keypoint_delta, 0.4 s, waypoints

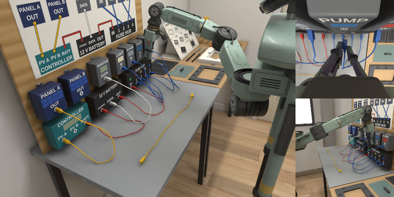R -20 433 1227, -21 97 12, 49 0 87, 12. Base. Camera 648, -3 51 86, 100 6 0

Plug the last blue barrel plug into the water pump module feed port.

R494503502504499512492499492 B500500500
